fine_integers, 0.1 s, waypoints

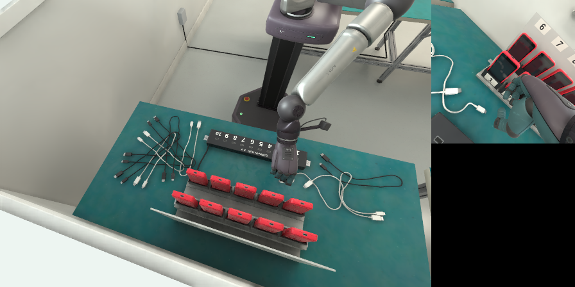R 713 127 87, 7 4 -100, 96 27 8, 9, tips 17 29 106, 18 64 107, 6 44 74, -10 40 66, -21 39 59. Base. Camera 985 17 754, -41 -21 -89, -35 93 -6
71341,12710,8695,18816,24738,1184,948,1727,2909,10588,1771,6354,10728,648,4360,7375,-967,3998,6560,-2117,3879,5917,0,0,0

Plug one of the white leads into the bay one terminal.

71462,11989,5673,19647,23694,925,746,1713,2935,10571,1794,6284,10707,568,4317,7376,-976,4054,6538,-2101,3877,5895,1,0,0
